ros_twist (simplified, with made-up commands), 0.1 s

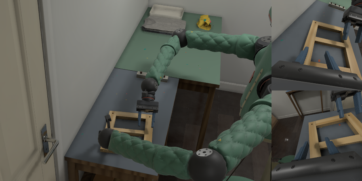R 628 183 63, -13 80 -58, 99 15 0, 56. L 762 307 64, 12 -79 -60, -99 -15 0, 56. Camera 434 1501 1156, 16 -81 -56, -97 -23 6

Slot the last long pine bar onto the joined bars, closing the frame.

right_twist: {linear: {x: 0.132, y: -0.184, z: 0.005}, angular: {x: -0.05, y: -0.01, z: -0.01}}
right_gripper: {position: 0.056}
left_twist: {linear: {x: -0.176, y: 0.164, z: 0.008}, angular: {x: 0.00, y: 0.00, z: 0.00}}
left_gripper: {position: 0.056}
